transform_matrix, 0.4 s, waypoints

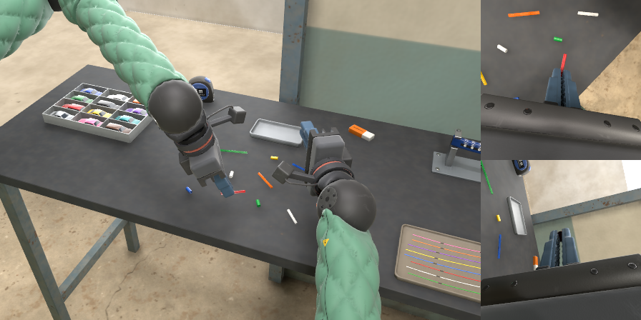R 816 96 170, 24 97 0, 1 -1 100, 6. L 661 116 67, 38 -9 -92, -25 -97 0, 3. Camera 415 -503 662, 32 72 -62, 91 -41 0
right matrix: -0.971 0.005 0.239 0.816 0.239 -0.006 0.971 0.096 0.007 1.000 0.005 0.170; gripper: 0.006
left matrix: 0.892 -0.249 0.377 0.661 -0.231 -0.968 -0.093 0.116 0.388 -0.004 -0.922 0.067; gripper: 0.003

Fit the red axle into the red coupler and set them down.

right matrix: -0.971 0.006 0.240 0.817 0.240 -0.006 0.971 0.097 0.007 1.000 0.004 0.170; gripper: 0.000
left matrix: 0.730 -0.612 0.304 0.752 -0.565 -0.791 -0.235 0.146 0.385 0.000 -0.923 0.176; gripper: 0.000
